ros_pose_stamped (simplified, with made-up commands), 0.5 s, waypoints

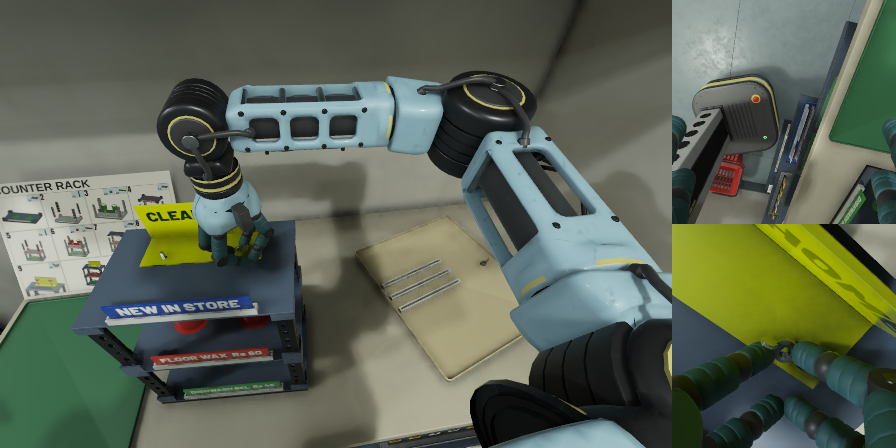R 471 -87 1204, 3 -2 -100, 20 -98 2, 9, tips 19 -13 130, 19 13 130, -19 7 128, -19 -7 128. L 332 402 1121, -1 -9 -100, 99 -17 0, 112, tips 19 66 131, 19 -66 131, -19 -66 131, -19 66 131. Base. Head -32 44. Camera 123 -42 1576, 61 -38 -70, -53 -85 0
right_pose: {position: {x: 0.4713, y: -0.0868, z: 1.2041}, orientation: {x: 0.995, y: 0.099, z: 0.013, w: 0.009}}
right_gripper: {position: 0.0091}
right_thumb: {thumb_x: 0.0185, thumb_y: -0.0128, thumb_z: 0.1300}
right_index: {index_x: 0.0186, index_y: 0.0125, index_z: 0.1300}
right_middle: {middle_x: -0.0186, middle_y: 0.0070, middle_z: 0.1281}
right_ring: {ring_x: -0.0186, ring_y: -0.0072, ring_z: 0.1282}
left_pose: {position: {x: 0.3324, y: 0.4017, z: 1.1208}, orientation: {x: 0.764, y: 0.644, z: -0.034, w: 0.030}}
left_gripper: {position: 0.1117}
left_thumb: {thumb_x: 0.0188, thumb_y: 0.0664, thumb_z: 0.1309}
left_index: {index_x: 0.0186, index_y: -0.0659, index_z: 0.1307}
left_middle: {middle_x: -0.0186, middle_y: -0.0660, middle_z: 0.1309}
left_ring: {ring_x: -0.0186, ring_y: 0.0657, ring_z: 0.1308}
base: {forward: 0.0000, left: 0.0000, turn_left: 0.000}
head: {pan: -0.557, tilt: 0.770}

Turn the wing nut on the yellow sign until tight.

right_pose: {position: {x: 0.4732, y: -0.0762, z: 1.2041}, orientation: {x: 0.984, y: -0.177, z: -0.002, w: 0.002}}
right_gripper: {position: 0.0000}
right_thumb: {thumb_x: 0.0187, thumb_y: -0.0122, thumb_z: 0.1303}
right_index: {index_x: 0.0186, index_y: 0.0106, index_z: 0.1301}
right_middle: {middle_x: -0.0186, middle_y: 0.0110, middle_z: 0.1295}
right_ring: {ring_x: -0.0186, ring_y: -0.0110, ring_z: 0.1300}
left_pose: {position: {x: 0.3328, y: 0.4013, z: 1.1207}, orientation: {x: 0.764, y: 0.644, z: -0.035, w: 0.026}}
left_thumb: {thumb_x: 0.0188, thumb_y: 0.0662, thumb_z: 0.1310}
left_index: {index_x: 0.0186, index_y: -0.0660, index_z: 0.1306}
left_middle: {middle_x: -0.0186, middle_y: -0.0669, middle_z: 0.1313}
left_ring: {ring_x: -0.0186, ring_y: 0.0658, ring_z: 0.1307}
base: {forward: -0.0001, left: -0.0006, turn_left: 0.001}
